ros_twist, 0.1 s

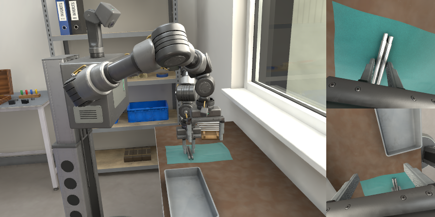R 506 -185 165, 0 0 -100, -99 -12 0, 110. L 440 10 15, 0 1 -100, 99 13 0, 29. Base. Camera 447 -1153 581, -10 95 -29, 99 9 -5

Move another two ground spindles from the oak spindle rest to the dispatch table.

right_twist: {linear: {x: 0.000, y: 0.000, z: 0.000}, angular: {x: 0.00, y: 0.00, z: 0.00}}
right_gripper: {position: 0.110}
left_twist: {linear: {x: 0.005, y: 0.009, z: 0.050}, angular: {x: 0.00, y: 0.00, z: 0.00}}
left_gripper: {position: 0.029}
cmd_vel: {linear: {x: 0.000, y: 0.000}, angular: {z: 0.00}}
